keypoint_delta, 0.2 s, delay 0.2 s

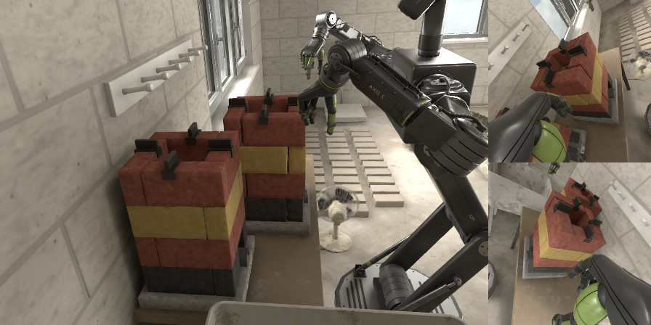R 262 350 1493, 0 100 0, -68 0 -73, 44, tips 15 6 125, 15 87 125, 6 44 74, -10 40 66, -21 39 59. L 177 350 914, 0 100 1, 47 1 -88, 71, tips 14 -4 124, 24 -89 125, 6 -89 125, -10 -41 66, -21 -39 60. Base. Camera 813, -3 44 90, 100 7 0

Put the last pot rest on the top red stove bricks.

R499500501504501503498501496t500499500i500501500m500500500r500500500l500500500 L503502489498498500503500493t500500500i500500500m500500500r500500500l500500500 B500500500
